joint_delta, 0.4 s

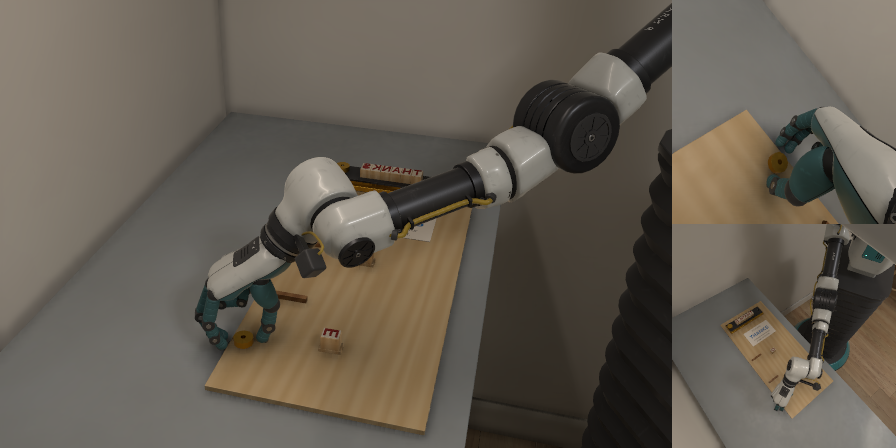R joints 50 -10 31 -22 -46 26, 690 -145 24, 0 0 -100, 98 -18 0, 36, tips 15 21 124, 24 73 125, 6 72 125, -10 40 66, -21 39 60. Torso joints 398. Base. Camera 774 592 654, -23 -82 -53, -96 26 1

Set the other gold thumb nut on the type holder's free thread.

R500500500500500500487t500507500i500491500m500492500r500500500l500500500 B500500500
